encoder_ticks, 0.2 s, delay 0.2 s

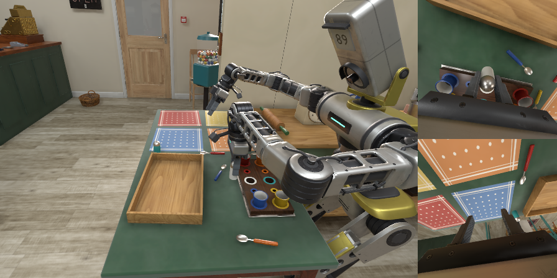R joints 85 78 -71 105 -99 78 -155, 485 -397 160, 47 2 -88, -3 100 0, 60. L joints 87 12 -81 90 86 -98 77, 427 -10 91, 0 0 -100, 0 -100 0, 30. Torso joints 281. Base. Camera 589 629 543, -9 -88 -46, -100 8 4
3018,2940,1236,3244,923,2938,283,60,3033,2184,1125,3070,3032,932,2925,30,281,0,0,2048

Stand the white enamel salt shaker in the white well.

3018,2940,1236,3244,923,2938,283,60,3035,2179,1142,3180,3054,909,3041,26,281,0,0,2048
